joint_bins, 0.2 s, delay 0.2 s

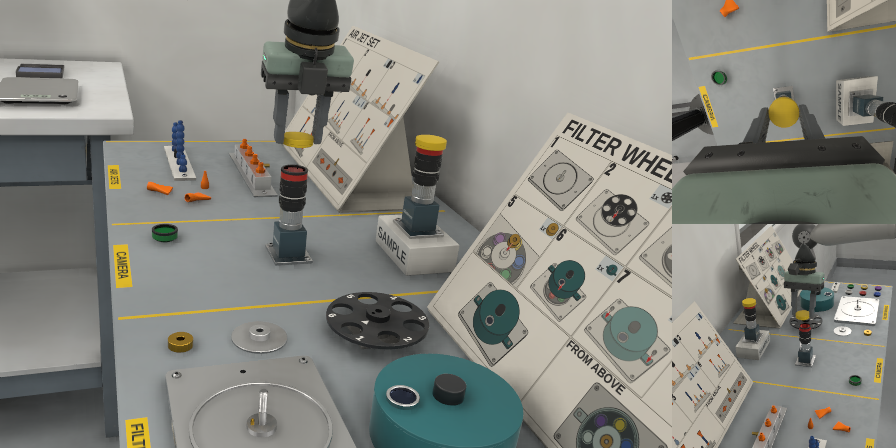R joints -17 48 -13 51 21 81 98, 695 170 1044, 1 20 -98, 100 -6 0, 42. Torso joints 496. Camera 431 -694 1292, 33 86 -39, 94 -32 9

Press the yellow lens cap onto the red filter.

128 128 128 131 128 125 125 75 128
